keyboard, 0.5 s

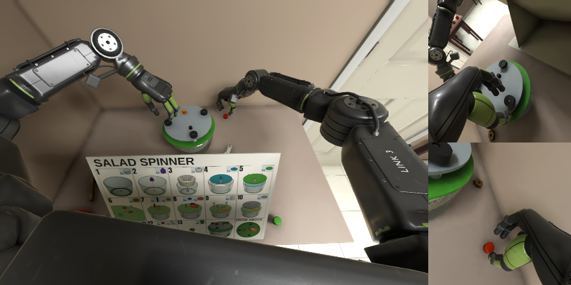R 54 517 524, 0 100 0, -75 0 66, 35, tips 15 22 125, 24 72 126, 6 72 125, -10 40 66, -21 39 60. L -170 387 374, 0 100 1, -96 -1 28, 38, tips 14 -20 125, 24 -73 125, 6 -73 126, -10 -40 66, -21 -40 59. Base. Head 9 56. Camera 562, 0 83 56, 100 0 0

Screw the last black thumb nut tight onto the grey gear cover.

L> d5 f4 s4 e1 x2 thumb 1 -3 -1 middle 0 1 -1
